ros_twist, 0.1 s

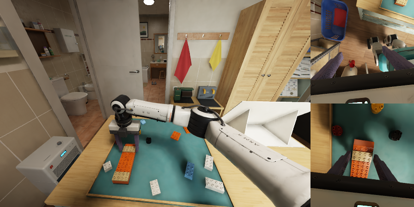R 537 -24 46, 0 0 -100, -38 -93 0, 74. L 232 292 324, 0 0 -100, 0 -100 0, 128. Base. Head -20 29. Camera 156 -31 501, 83 -29 -48, -34 -94 0

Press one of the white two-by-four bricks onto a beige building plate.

right_twist: {linear: {x: 0.000, y: 0.000, z: 0.050}, angular: {x: 0.00, y: 0.00, z: 0.00}}
right_gripper: {position: 0.074}
left_twist: {linear: {x: 0.000, y: 0.000, z: 0.000}, angular: {x: 0.00, y: 0.00, z: 0.00}}
left_gripper: {position: 0.128}
cmd_vel: {linear: {x: 0.000, y: 0.000}, angular: {z: 0.00}}
head: {pan: 0.00, tilt: 0.00}
